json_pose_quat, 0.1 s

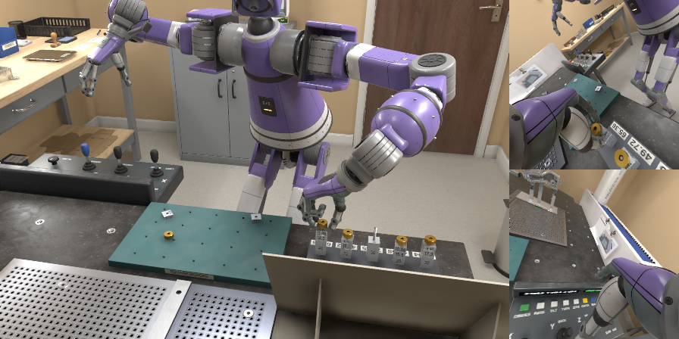R 350 -332 272, 0 0 -100, 95 -30 0, 96, tips 15 -12 123, 21 106 124, 4 106 125, -13 107 122. L 441 351 108, -1 1 -100, 3 100 1, 27, tips 14 -26 125, 24 -68 126, 6 -68 125, -10 -40 64. Camera 1225 640 695, -76 -44 -48, -50 87 -1
{"right": {"position": [0.350, -0.332, 0.272], "rotation": [0.001, 0.805, 0.593, 0.002], "gripper": 0.096, "thumb": [0.015, -0.012, 0.123], "index": [0.021, 0.106, 0.124], "middle": [0.004, 0.106, 0.125], "ring": [-0.013, 0.107, 0.122]}, "left": {"position": [0.441, 0.351, 0.108], "rotation": [0.004, -0.014, -1.000, -0.007], "gripper": 0.027, "thumb": [0.014, -0.026, 0.125], "index": [0.024, -0.068, 0.126], "middle": [0.006, -0.068, 0.125], "ring": [-0.010, -0.040, 0.064]}}

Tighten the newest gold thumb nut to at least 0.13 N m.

{"left": {"position": [0.441, 0.351, 0.109], "rotation": [0.004, 0.211, -0.977, -0.002], "middle": [0.007, -0.068, 0.125], "ring": [-0.010, -0.040, 0.065]}}
